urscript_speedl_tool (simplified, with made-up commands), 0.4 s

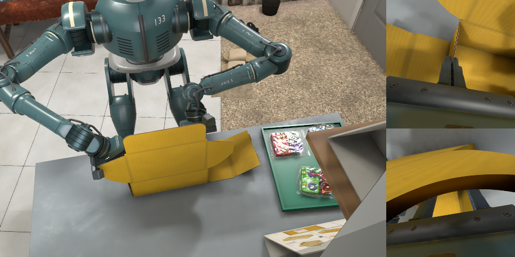R -206 974 627, 53 84 13, -81 54 -21, 59. L 22 1005 682, 15 78 -61, -97 0 -23, 2. Base. Camera 1824, -1 79 62, 100 1 0

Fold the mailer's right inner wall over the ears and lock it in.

right: speedl(in_tool([0.000, 0.030, 0.046, -0.60, 0.01, -0.02]), a=5)
right: rq_move(161)
left: speedl(in_tool([0.000, 0.000, 0.000, 0.00, 0.00, 0.00]), a=5)
left: rq_move(255)
set_base([0.000, 0.000, 0.000])
